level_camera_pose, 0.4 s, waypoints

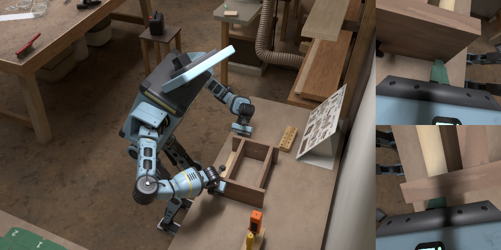R 63 1491 1120, 12 95 30, 92 1 -40, 0. L 201 1498 1435, -27 74 -62, -92 0 40, 0. Base. Camera 2312, -3 68 73, 100 5 0
R516873530512595530592501460000 L550874609473574438408500540000 B500500500

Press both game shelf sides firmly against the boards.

R516873529515593534592500461000 L550874609471571435409500541000
